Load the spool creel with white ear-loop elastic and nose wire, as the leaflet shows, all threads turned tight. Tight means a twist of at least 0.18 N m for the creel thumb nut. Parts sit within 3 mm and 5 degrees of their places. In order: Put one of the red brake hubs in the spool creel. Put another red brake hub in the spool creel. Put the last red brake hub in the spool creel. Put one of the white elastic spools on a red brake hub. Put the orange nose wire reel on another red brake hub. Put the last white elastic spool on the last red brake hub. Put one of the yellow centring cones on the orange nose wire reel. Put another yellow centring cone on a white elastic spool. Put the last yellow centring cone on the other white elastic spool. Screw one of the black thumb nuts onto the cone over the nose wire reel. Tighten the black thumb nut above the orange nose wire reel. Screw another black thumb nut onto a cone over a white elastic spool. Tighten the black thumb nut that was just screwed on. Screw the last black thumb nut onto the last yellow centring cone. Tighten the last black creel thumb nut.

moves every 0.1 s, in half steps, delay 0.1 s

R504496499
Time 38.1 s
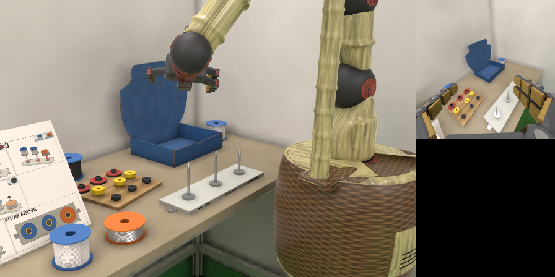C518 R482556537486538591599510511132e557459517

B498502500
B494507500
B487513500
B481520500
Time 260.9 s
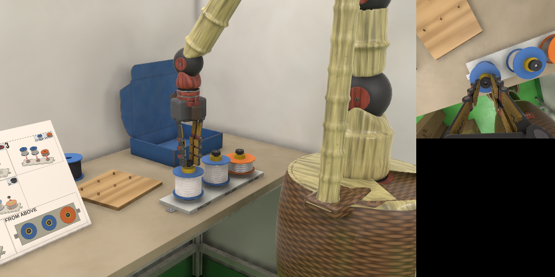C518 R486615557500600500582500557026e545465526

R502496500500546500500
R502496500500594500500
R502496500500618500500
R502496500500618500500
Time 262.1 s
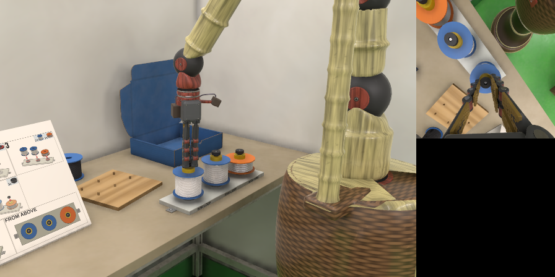C518 R486615557500600500520500402026e545465526

R503496497498618500500
R503496497498614500500
R503496497500588500500
R503496497500560500500
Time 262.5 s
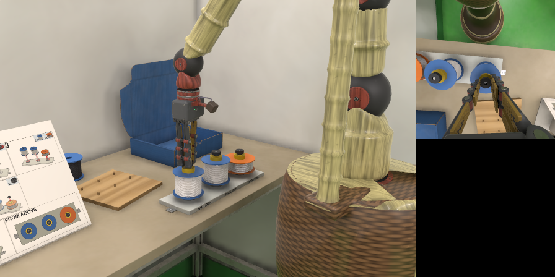C518 R486615558500600500441500419026e545465526

R503496497498544500500
R503496495498540500500
R503496495500538500500
R503496495500544500500
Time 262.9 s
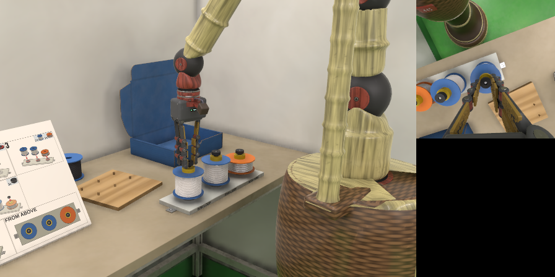C518 R486616558500600500416500446026e545465526

R503496495498570500500
R503496495498598498500
R503496495498614498500
R503496495498618500500
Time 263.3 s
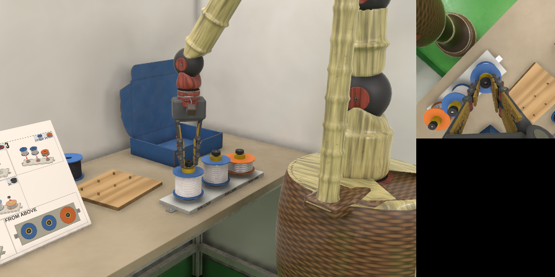C518 R486616558500600500400500491026e545465526

R501496496500620500500
R501496496500620500500
R501496496498620500500
R501496496498618500500
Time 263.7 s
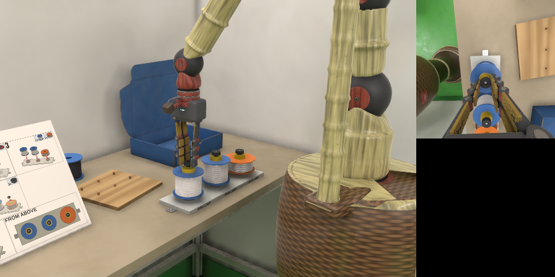C518 R486616557500600501426500568026e545465526

R501496496498618500500
R502496498500612500511
R502496498500574500500
R502496498498530500500
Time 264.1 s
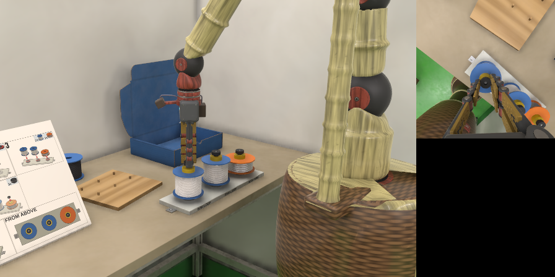C518 R486616557500600500499500600026e545465526

hold
hold
hold
hold
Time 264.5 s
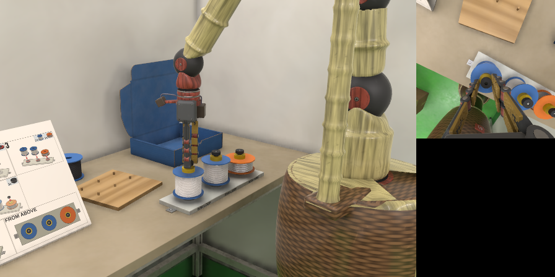C518 R486616557500600500513500599036e545465526

hold
R502496500500492500500
R502496500500454500500
R502496500500410502500
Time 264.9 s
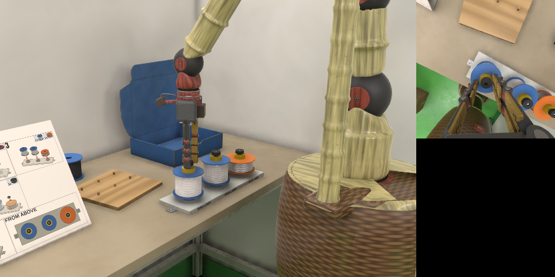C518 R486615557500600500511500599037e545465527

R504498499500386502500
R504498499500382502500
R502496500500382500500
R502496502500382500500
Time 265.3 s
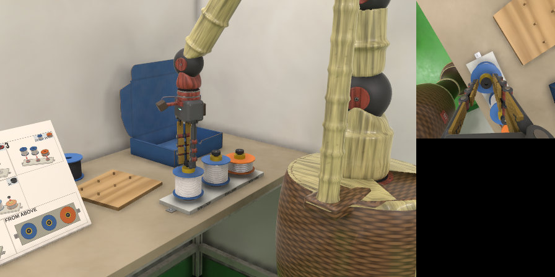C518 R486616557500600500444500583037e545465526

R502496502500380500500
R504498499498380500500
R502496500498382500500
R502496500500382502500
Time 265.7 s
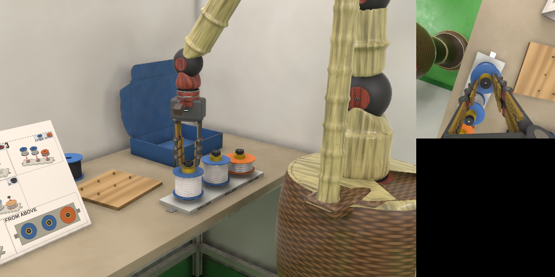C518 R486615557500600500401500513037e545465527

R502496500500382502500
R504498499500382502500
R504498499500382500500
R504498501500380500500
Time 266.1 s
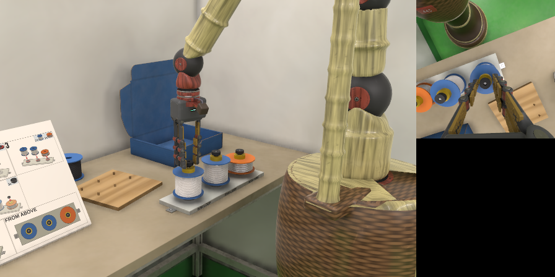C518 R486615557500600500424500435037e545465526

R502496500500380500500
R502496500498382500500
R502496500498382502500
R502496502500382502500
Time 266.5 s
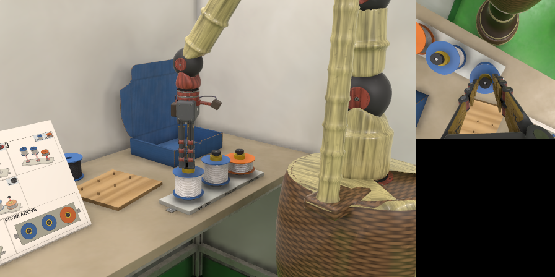C518 R486615557500600500497500400037e545465527

R504496499500382502500
R504496499500382500500
R504498499500380500500
R502498500500380502500
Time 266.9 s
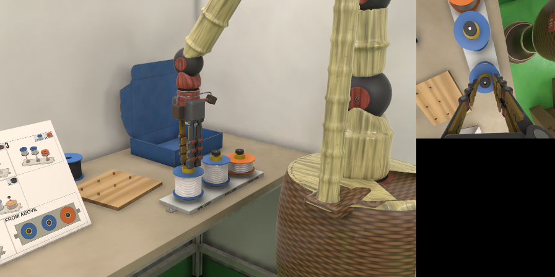C518 R486615557500600500572500431037e545465526

R502498500500382502500
R502496500500382502500
R502496500500382500500
R502496500500388500500
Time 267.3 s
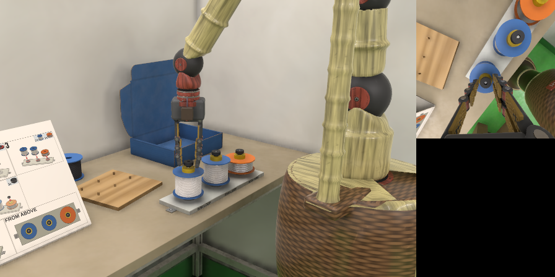C518 R486616557500600500600500507037e545465526

R502498500498428500500
R504496499498470500500
hold
R504496501500500502478
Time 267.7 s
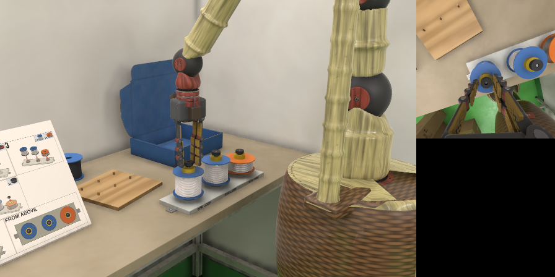C518 R486616557500600499582500557037e545465527

hold
hold
hold
hold
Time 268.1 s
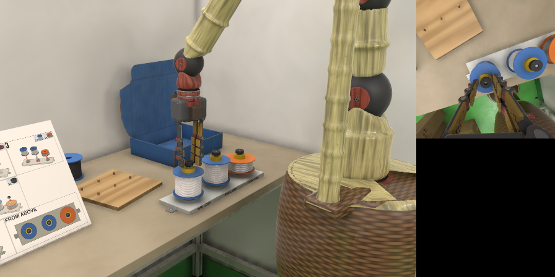C518 R486615557500600500582501557037e545465527

hold
hold
hold
R502496500
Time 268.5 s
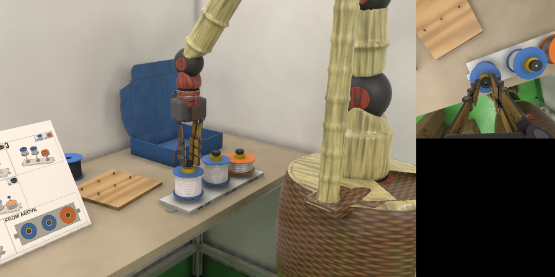C518 R486616557500600500582501557026e545465527

hold
hold
R502496500500546500500
R502496500500594500500
R502496500502618498500
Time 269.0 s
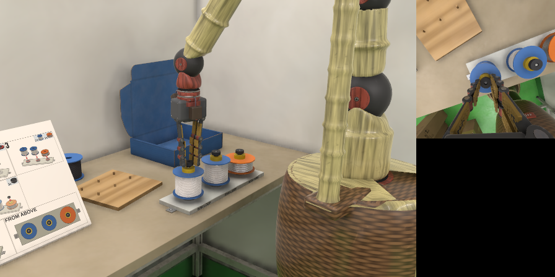C518 R486616557500600500587501548026e545465527

R502496500500618498500
R502496500500618498500
R504496499500618498500
R504496499500618498500
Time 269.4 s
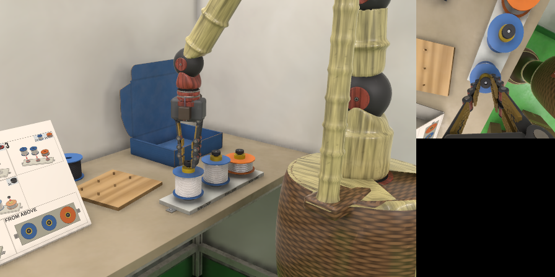C518 R486616557500600500595500468026e545465527

R504496499500620498500
R504496499500620498500
R503496497500620498500
R503496497500618498500
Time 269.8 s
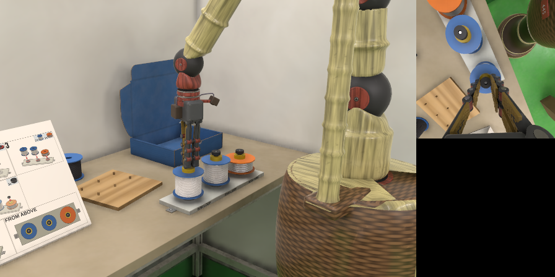C518 R486616557500600500539500408026e545465526

R503496497498618498500
R503496497498620500500
R503496497500620500500
R503496497500618500500
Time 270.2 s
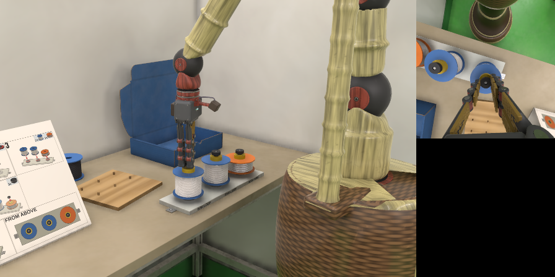C518 R486616558500600500458500409026e545465526

R503496495500618500500
R503496495500620500500
R503496495498620500500
R501496496498618500500
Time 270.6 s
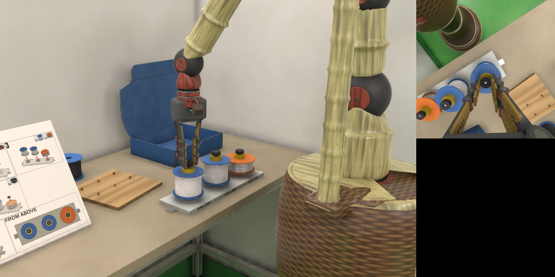C518 R486616558500600501405500470026e545465526

R501496496498618498500
R501496496498620500500
R501496496500620500500
R501498496500620500500
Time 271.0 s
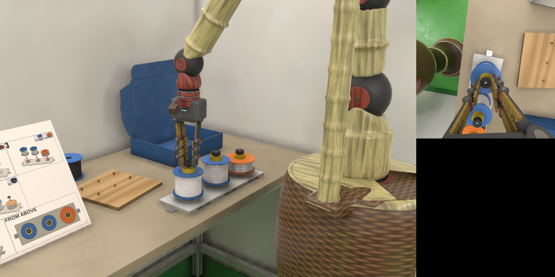C518 R486616557500600500414500551026e545465527

R501498496500618500500
R502498498498618500500
R502498498498612500511
R502496498500574500500
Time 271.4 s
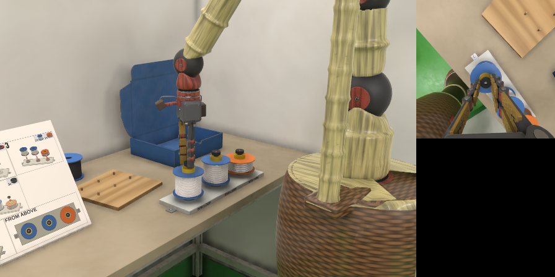C518 R486616557500600500480500598026e545465527

hold
hold
hold
hold
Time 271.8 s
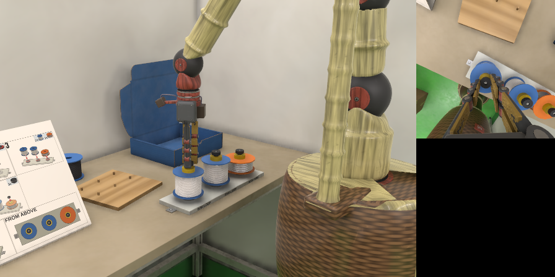C518 R486616557500600500513500599028e545465526

hold
R502498502
R502498500498492500500
R502498500498454500500
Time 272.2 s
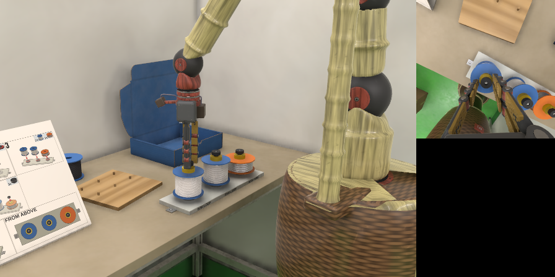C518 R486616557500600500512500599037e545465527

R502496500500412502500
R504496499500386502500
R504496499500382502500
R502496502500382500500
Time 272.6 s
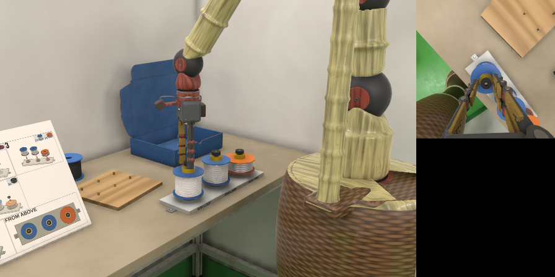C518 R486616557500600500462500592037e545465527

R502496502500382500500
R502498500498380500500
R504498499498380502500
R504496499500382502500
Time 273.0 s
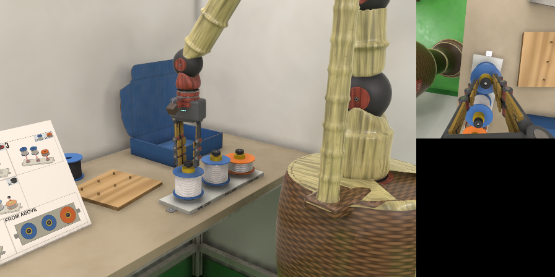C518 R486616557500600500406500534037e545465527

R504496499500382502500
R502496500500382500500
R502498502500382500500
R502498502500380500500
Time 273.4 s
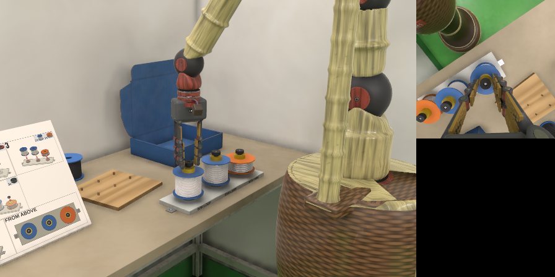C518 R486616557500600500412500453037e545465527

R504498499500380500500
R502496500500382502500
R502496500498382502500
R502496500500382500500
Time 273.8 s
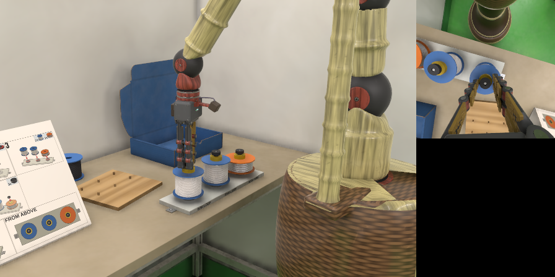C518 R486616557500600500476500403037e545465527

R502496500500382500500
R502496500500382502500
R504496499498382502500
R504498499500380502500
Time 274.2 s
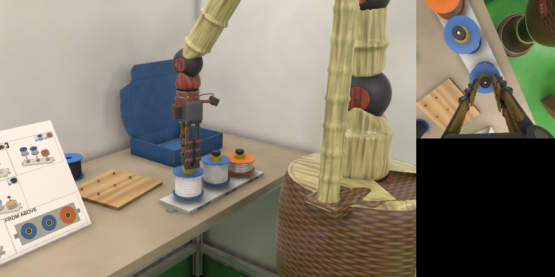C518 R486616557500600500556500417037e545465527

R502498500500380500500
R502498500500382500500
R502496500500382502500
R504496501500382502500
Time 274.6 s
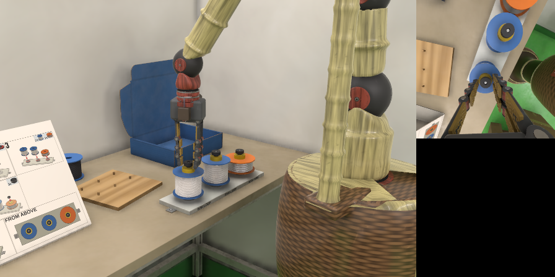C518 R486616557500600500599500486037e545465527

R504496501500388502500
R504496499500428500500
R502496500500470500500
hold
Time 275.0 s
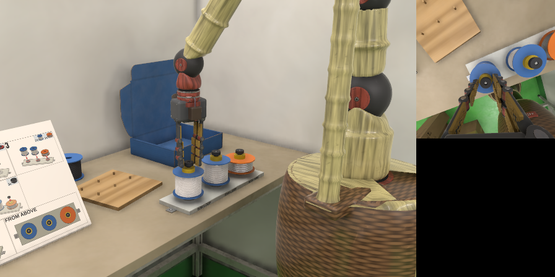C518 R486616557500600500583500555037e545465526

R502498500500500500478
hold
hold
hold
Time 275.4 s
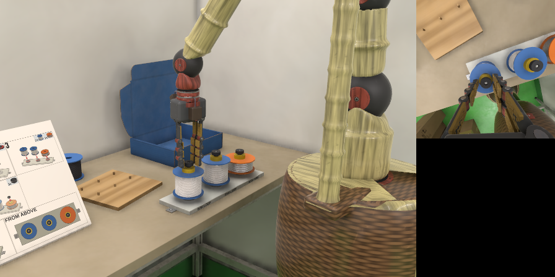C518 R486616557500600500582500557036e545465527

hold
hold
hold
hold
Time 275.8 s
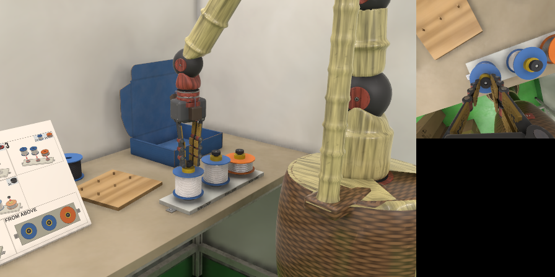C518 R486616557500600500582500557026e545465527

hold
hold
R502496500500548500500
R502496500500594500500
R502496500500618500500
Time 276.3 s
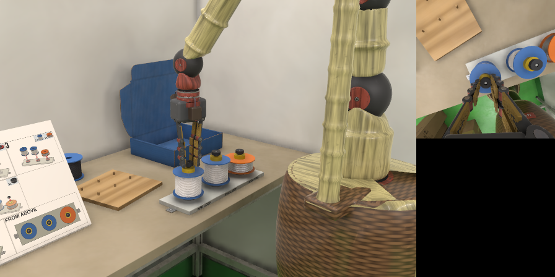C518 R486616557500600500588500548026e545465527

R502496500500618500500
R504496499500618500500
R504496499500618500500
R504496499500618498500
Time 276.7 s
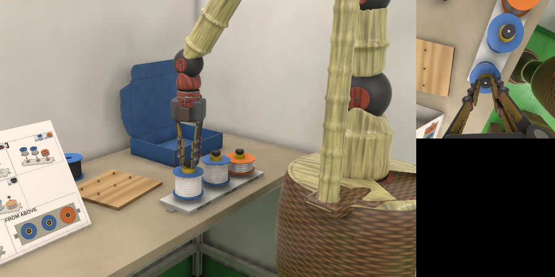C518 R486616557500600500595500468026e545465527

R503496497500618498500
R503496497500620498500
R503496497500620498500
R503496497500620500500
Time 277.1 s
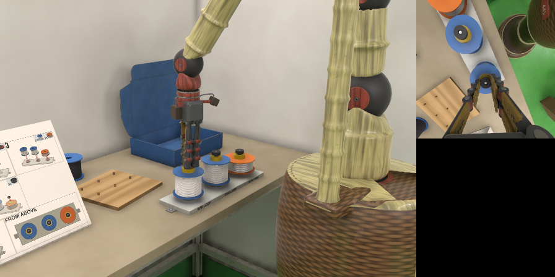C518 R486616557500600500540500408026e545465526

R503496497500618500500
R503496497498618500500
R503496497498614500500
R503496497500588500500
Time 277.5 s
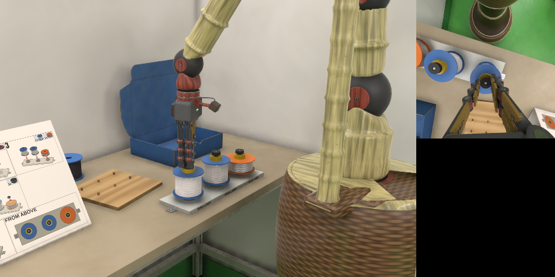C518 R486616558500600500458500409026e545465527

R503496495500560500500
R503496495498544500500
R503496495498540500500
R503496495498538500500
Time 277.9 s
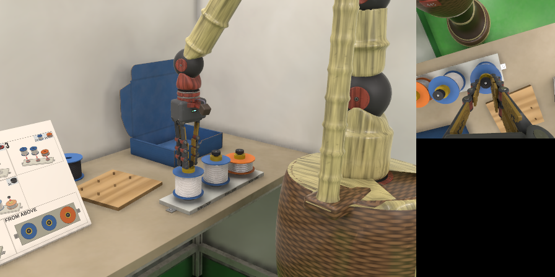C518 R486616558500600500420500440026e545465526

R503496495498544500500
R503496495498570498500
R501496496498598498500
R501496496500614500500
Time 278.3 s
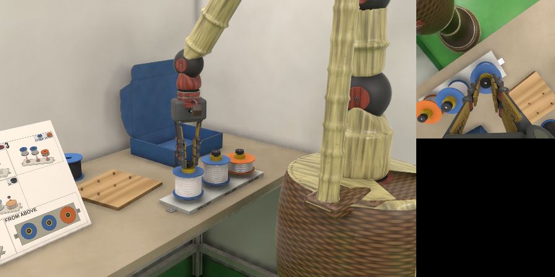C518 R486616558500600500404500472026e545465527

R501496496500618500500
R501496496500620500500
R502496498498620500500
R502496498498620500500
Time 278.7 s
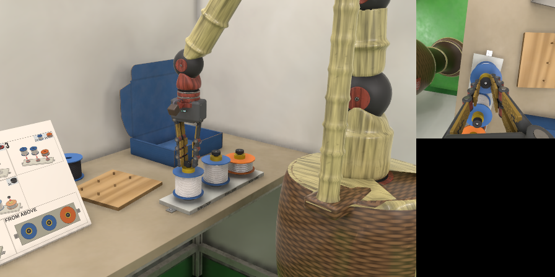C518 R486616557500600501414500551026e545465526

R502496498498618500500
R502496498498618500500
R502496498498612500511
R502496498500574500500
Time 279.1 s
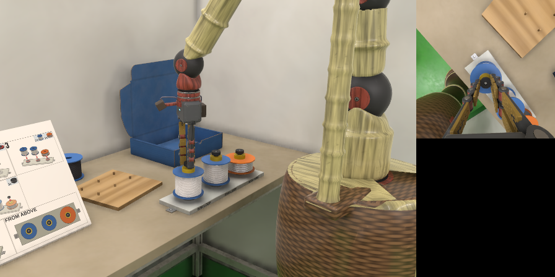C518 R486616557500600500480500598026e545465527

hold
R502496498498504500500
hold
hold
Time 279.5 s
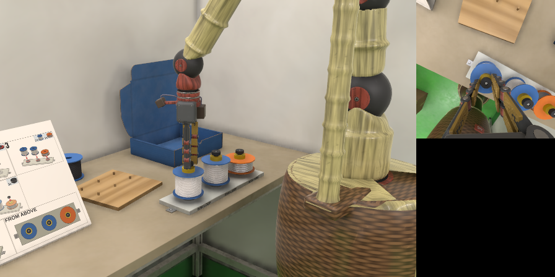C518 R486616557500600500512500599035e545465527

R502498502500492500500
R502498502500454500500
R502496500500410500500
R502496500500386502500
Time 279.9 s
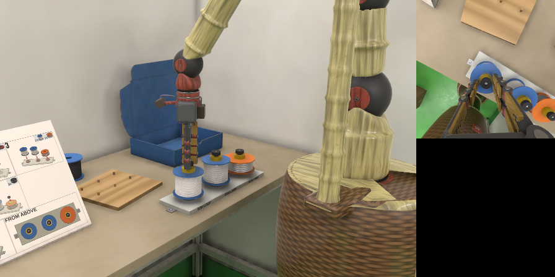C518 R486616557500600500501500600037e545465527

R504496499500382502500
R504496499500382500500
R502496500500382500500
R502498500498380500500
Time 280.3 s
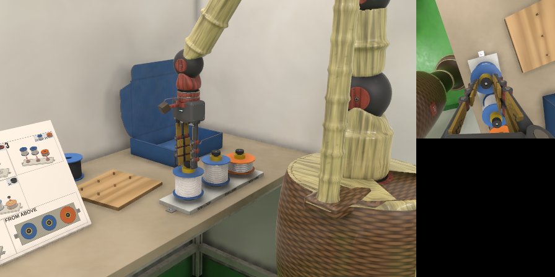C518 R486616557500600500428500569037e545465527

R504498499498380500500
R504496501498382502500
R502496502500382502500
R502496500500382502500
